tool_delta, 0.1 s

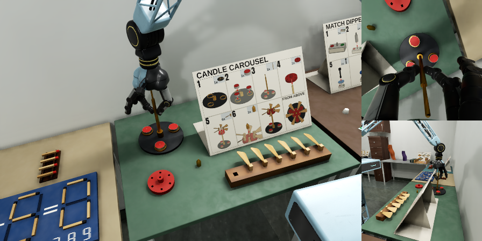R -142 506 676, -7 100 2, -95 -7 30, 5, tips 0 -15 175, 30 95 177, 0 13 177, -30 97 176. Camera 653, -6 64 76, 100 10 0

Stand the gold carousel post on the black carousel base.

R500500499500500500495t500507497i500500500m500490496r500500500
